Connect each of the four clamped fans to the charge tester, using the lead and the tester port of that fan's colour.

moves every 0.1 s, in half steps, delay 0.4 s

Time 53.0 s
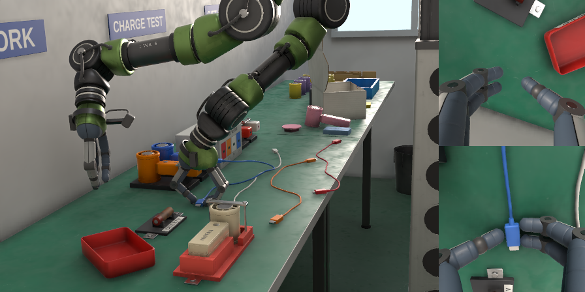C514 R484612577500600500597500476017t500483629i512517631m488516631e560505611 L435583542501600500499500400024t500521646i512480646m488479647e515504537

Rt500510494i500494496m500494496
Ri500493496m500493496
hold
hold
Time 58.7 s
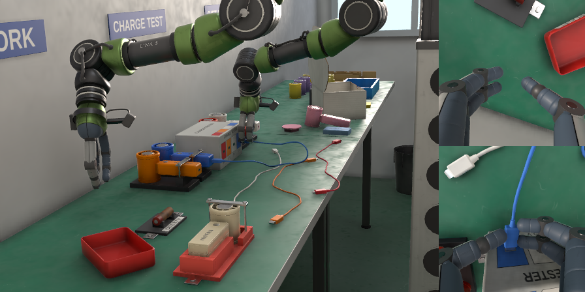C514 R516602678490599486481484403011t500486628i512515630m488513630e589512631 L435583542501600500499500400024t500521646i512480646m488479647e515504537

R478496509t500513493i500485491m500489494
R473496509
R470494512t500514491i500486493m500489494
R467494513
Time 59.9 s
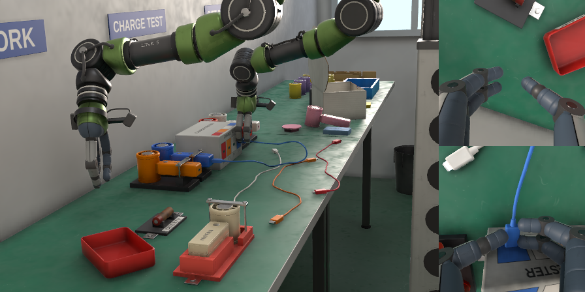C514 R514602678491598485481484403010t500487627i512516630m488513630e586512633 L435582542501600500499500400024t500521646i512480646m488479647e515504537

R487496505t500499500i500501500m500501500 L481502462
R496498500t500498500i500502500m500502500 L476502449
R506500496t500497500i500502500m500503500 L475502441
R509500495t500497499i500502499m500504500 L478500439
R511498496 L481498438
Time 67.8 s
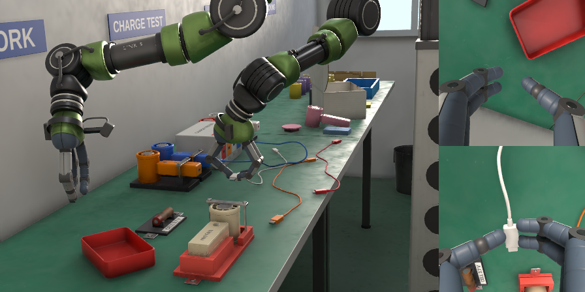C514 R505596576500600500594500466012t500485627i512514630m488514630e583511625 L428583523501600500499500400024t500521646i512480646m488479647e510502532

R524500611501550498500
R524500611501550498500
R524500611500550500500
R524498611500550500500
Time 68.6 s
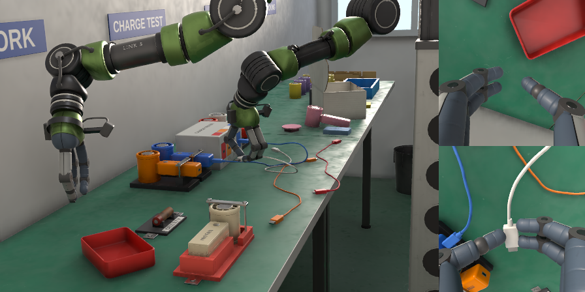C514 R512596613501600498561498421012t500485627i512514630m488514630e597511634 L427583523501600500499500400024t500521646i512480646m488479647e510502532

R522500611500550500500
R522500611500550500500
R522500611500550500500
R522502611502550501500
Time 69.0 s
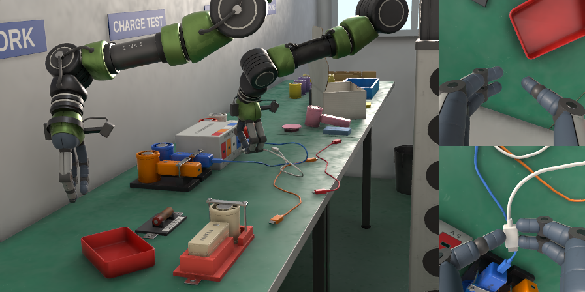C514 R516596631500600498536498407012t500485627i512514630m488514630e602511633 L428583523501600500499500400024t500521646i512480646m488479647e510502532

R520506607503550499500t500507497m500493496
R504518584503550499500
R487530560501548498500
R472534535500542500500
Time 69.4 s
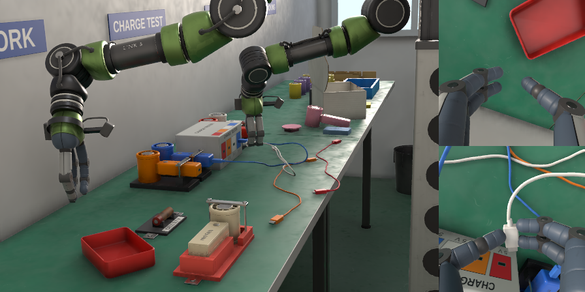C514 R519596649500600497509497400012t500485627i512514630m488514630e602511630 L428583523501600500499500400024t500521646i512480646m488479647e510502532

R470530521500536500500
R477518511
hold
hold
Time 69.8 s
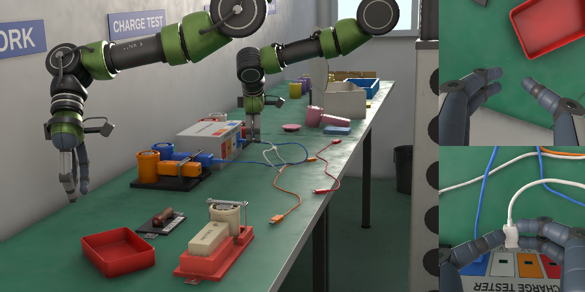C514 R520599664499600497481497402012t500484628i512513630m488513629e596512629 L428583523501600500499500400024t500521646i512480646m488479647e510502532

hold
hold
hold
R497498501
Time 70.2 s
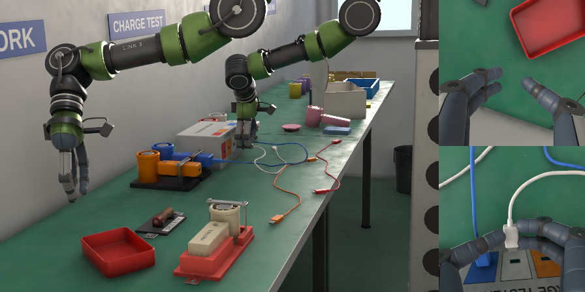C514 R516603667499600497465497406012t500484628i512513630m488513629e588512631 L427583523501600500499500400024t500521646i512480646m488479647e510502532

R492496503503500499500
R488494503
R488494503505498498500
R489496504
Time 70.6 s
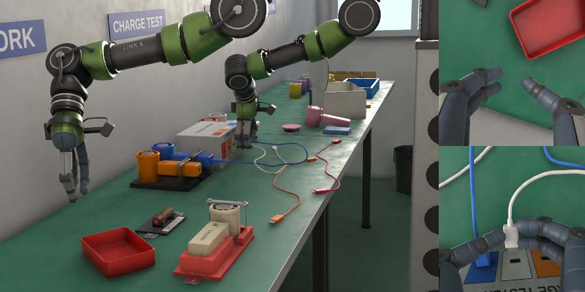C514 R516603667499600497465497406012t500484628i512513630m488513629e587512631 L428583523501600500499500400024t500521646i512480646m488479647e510502532

R489498504
R489498504
R489498504
R489498504
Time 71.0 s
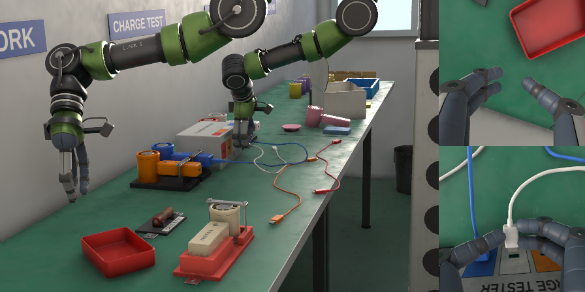C514 R514602667499600499466499406012t500484628i512513630m488513629e586512632 L427583523501600500499500400024t500521646i512480646m488479647e510502532

R488498506
R488498506
hold
hold
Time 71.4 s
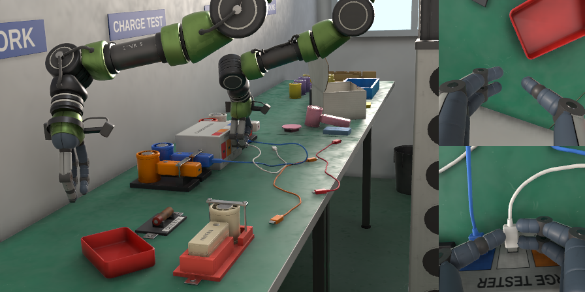C514 R512602668500600500466500406012t500484628i512513630m488513629e584512632 L428583523501600500499500400024t500521646i512480646m488479647e510502532

hold
R487496505t500512494i500489494m500490495
R483496507t500513492i500488493m500489494
R478496509t500513492m500488494
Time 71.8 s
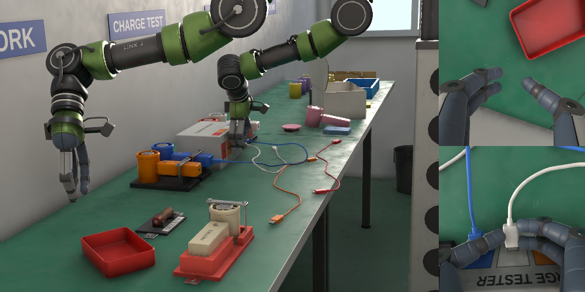C514 R512602668500600500466500406012t500484628i512513630m488513629e582512632 L428583523501600500499500400024t500521646i512480646m488479647e510502532

R475496510
R471496510t500513493
R468494511t500514491i500488494
R464494514
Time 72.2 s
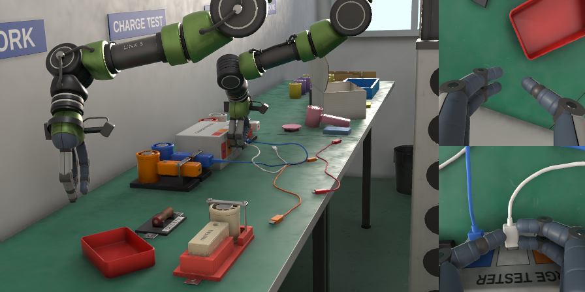C514 R511602668501600500466500406011t500485627i512513629m488513629e582511633 L428583523501600500499500400024t500521646i512480646m488479647e510502532

R464494514
R464494514
hold
hold
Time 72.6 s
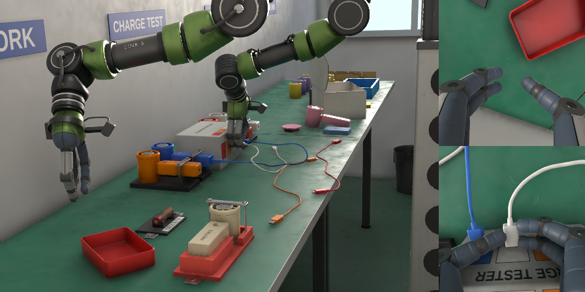C514 R510602669501600500466500406011t500485627i512513629m488513629e580511633 L428582523501600500499500400024t500521646i512480646m488479647e510502532

hold
R475494510t500511494i500491496m500491496
R484496506t500504498i500497499m500497499
R492498503t500499500i500501500m500501500
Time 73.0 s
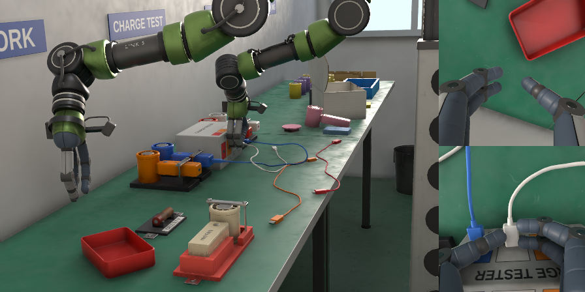C514 R510602669500600500468500405011t500485627i512513630m488513629e580511633 L428582523501600500499500400024t500521646i512480646m488479647e510502532

R500498500t500498500i500502500m500502500
R501498498t500497500i500502500m500503500
R501498498t500498500
R504496497i500501500
R508490497t500501500
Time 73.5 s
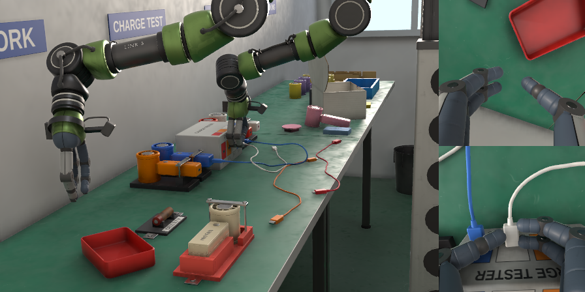C514 R510602669499600500468500405013t500484627i512514630m488514630e581511633 L428582523501600500499500400024t500521646i512480646m488479647e509502532

R517478497
R529466500m500502500
R540466508499508497500t500499500i500502500m500502500
R542470518500518500500t500498501
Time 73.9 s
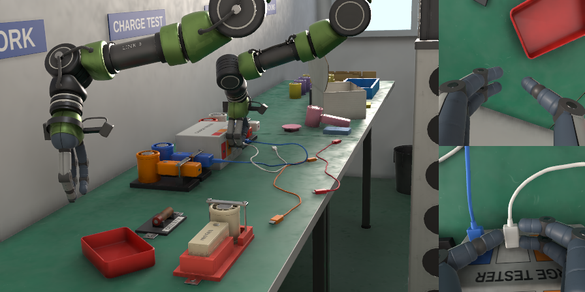C514 R510602669499600500467500406017t500482628i512516630m488515629e582512633 L427583523501600500499500400024t500521646i512480646m488479647e510502532

R543478527501530498500t500498502m500501501
R540484532503540499500m500501501
R541490535501546498500t500499501
R540492537501548498500
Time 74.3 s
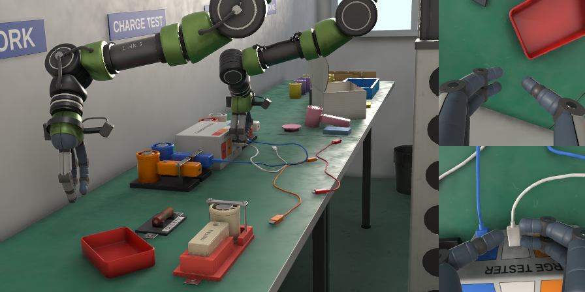C514 R514598669500600500466500406018t500483627i512517630m488517630e587512631 L427583523501600500499500400024t500521646i512480646m488479647e510502532

R539494539501550498500
R538496540503550499500
R538498540503550499500
R538500540504550497500
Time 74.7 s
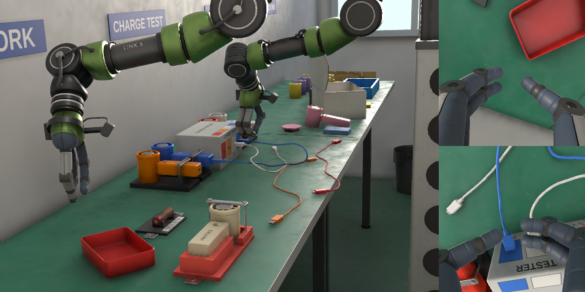C514 R521595673500600500448500415021t500480629i512518630m488519630e589512631 L428583523501600500499500400024t500521646i512480646m488479647e510502532

R536504540502550496500
R536510540502550496500
R535514539501550498500
R534520536501550498500
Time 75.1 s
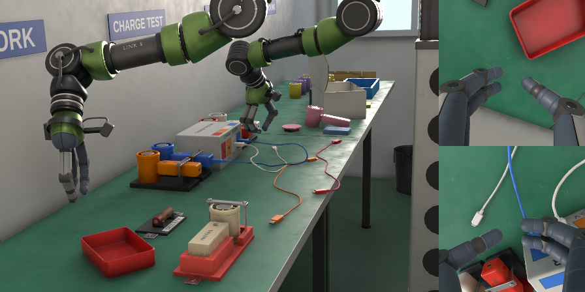C514 R527594680501600501426501433021t500480629i512518630m488519630e587512632 L428583523501600500499500400024t500521646i512480646m488479647e510502532

R529528532501548498500
R524538525501548498500
R516542517501544498500
R509542509501536498500
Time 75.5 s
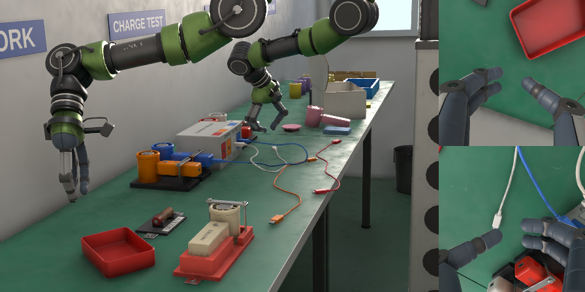C514 R532596686503600501410503456021t500480629i512518630m488519630e584512634 L428583523501600500499500400024t500521646i512480646m488479647e510502532

R506530505501524498500
R504516502
R503506499
hold
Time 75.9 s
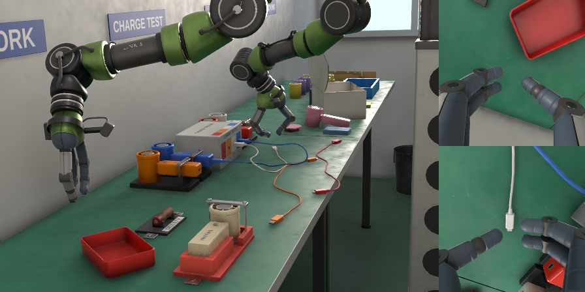C514 R536601691504600501402504482021t500480629i512518630m488519630e579511639 L428583523501600500499500400024t500521646i512480646m488479647e510502532

hold
hold
R501516498
R501532498
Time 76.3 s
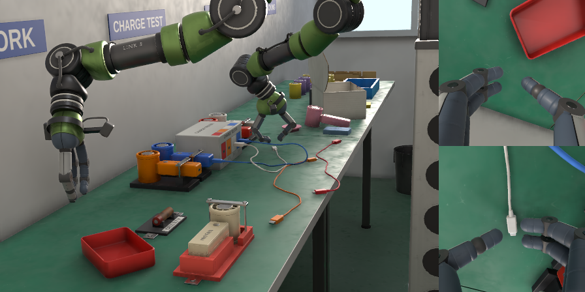C514 R537605692505600501400505492021t500480629i512518630m488519630e576510641 L427583523501600500499500400024t500521646i512480646m488479647e510502532

R501540498
R501536498
R501524498
R503512499500502500500
